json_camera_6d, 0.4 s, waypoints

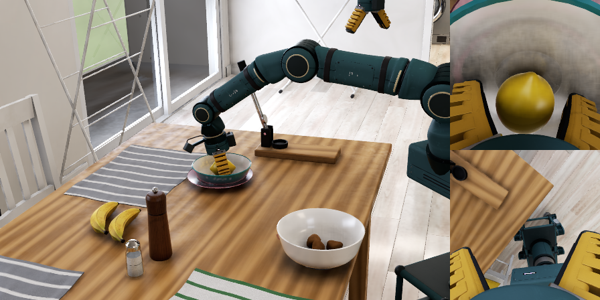R 441 -369 1891, 4 93 37, 91 -18 37, 87. L -5 58 1851, 24 89 38, -11 -36 93, 77. Camera 770, -4 -93 -37
{"right": {"position": [0.441, -0.369, 1.891], "rotation": [-0.412, -0.318, 0.854, 0.910, -0.184, 0.370], "gripper": 0.087}, "left": {"position": [-0.005, 0.058, 1.851], "rotation": [-0.964, 0.264, -0.012, -0.111, -0.361, 0.926], "gripper": 0.077}}

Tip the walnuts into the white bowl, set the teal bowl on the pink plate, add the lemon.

{"right": {"position": [0.441, -0.369, 1.892], "rotation": [-0.412, -0.318, 0.854, 0.910, -0.184, 0.370], "gripper": 0.087}, "left": {"position": [-0.008, 0.049, 1.848], "rotation": [-0.964, 0.264, -0.013, -0.111, -0.361, 0.926], "gripper": 0.076}}
